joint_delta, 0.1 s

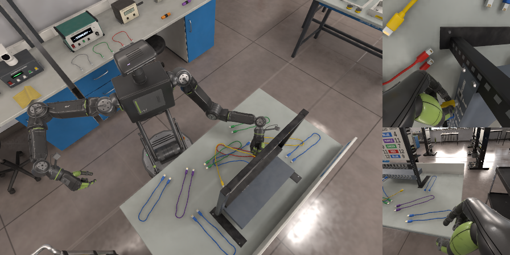R joints 59 110 -66 103 149 -60 -21, 329 -422 287, -12 63 -77, 98 18 -1, 14, tips 15 26 124, 15 67 125, 7 43 74, -10 40 66, -21 39 60. L joints 30 23 37 63 48 -86 106, 581 459 94, 83 -55 -1, 1 -1 100, 0, tips 15 -36 124, 16 -57 126, 7 -44 66, -10 -41 59, -21 -40 53. Torso joints 452. Base. Camera 859 -53 1322, -47 17 -87, 43 90 -6

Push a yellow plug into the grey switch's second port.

R500500500500500500500501t500500500i500500500r500499500l501500499 L514505494487497502501500t504470485i507532483m500500498r500499498l500499499 B500500500
